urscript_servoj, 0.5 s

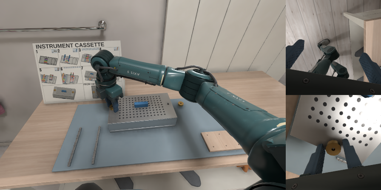R joints 76 14 -74 74 -107 98 120, 528 -49 904, 0 0 -100, -90 -44 0, 36. L joints 113 101 -101 127 -87 102 -101, 287 423 982, 0 1 -100, 79 -62 0, 110. Torso joints 372. Base. Camera 109 -30 1309, 71 -27 -65, -35 -94 0
servoj([1.3232, 0.2500, -1.2915, 1.2895, -1.8647, 1.7056, 2.1015]) # right
rq_move(172) # right
servoj([1.9643, 1.7585, -1.7576, 2.2188, -1.5173, 1.7737, -1.7660]) # left
rq_move(0) # left
set_torso([0.372])
set_base([0.000, 0.000, 0.0000])

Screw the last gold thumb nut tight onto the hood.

servoj([1.3751, 0.3094, -1.2699, 1.3471, -1.8107, 1.7575, 1.9239]) # right
rq_move(163) # right
servoj([1.9644, 1.7579, -1.7573, 2.2199, -1.5170, 1.7742, -1.7644]) # left
set_base([0.000, 0.000, 0.0001])
